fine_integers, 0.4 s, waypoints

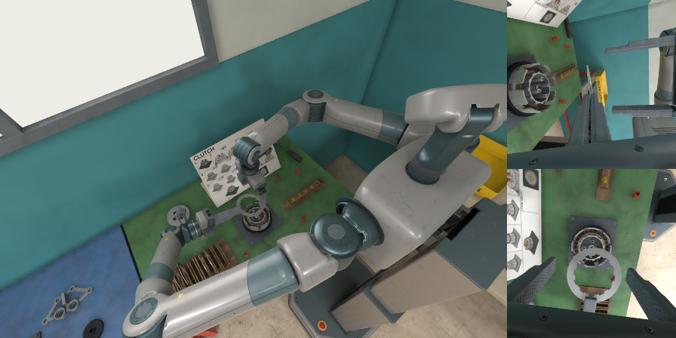R 427 246 265, 0 0 -100, -100 4 0, 122. L 421 329 231, -5 -97 -24, -1 -24 97, 1. Base. Camera -1 473 1065, 53 -30 -80, -57 -82 -8
42712,24602,26482,-21714,22692,22,12162,42144,32854,23113,18144,-438,-453,57,0,0,0

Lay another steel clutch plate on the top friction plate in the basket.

42764,24598,26477,-21719,22693,25,12162,43051,30302,22700,15741,-426,-283,14,8,2,1
